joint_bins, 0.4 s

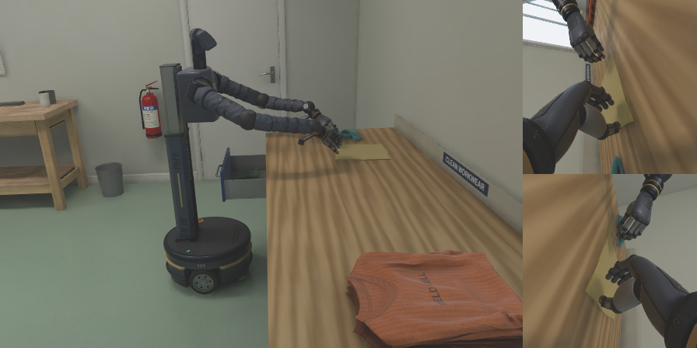R joints 66 37 -73 52 122 -40 -111, 745 -242 854, 63 4 -77, 7 99 12, 36, tips 15 22 124, 21 72 125, 4 73 126, -13 73 122, -28 75 109. L joints 62 10 -61 51 76 -35 -74, 751 -4 855, 63 -4 -77, -9 99 -12, 36, tips 15 -21 124, 21 -72 125, 4 -72 125, -13 -73 122, -27 -75 109. Torso joints 664. Base. Camera 479 -2319 1490, -5 94 -34, 100 4 -4

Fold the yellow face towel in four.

127 126 129 124 129 127 125 94 128 128 128 128 128 128 128 128 128 128 128 128 128 128 128 128 126 129 123 131 129 122 94 128 128 128 128 128 128 128 128 128 128 128 128 128 128 128 128 128 128 128
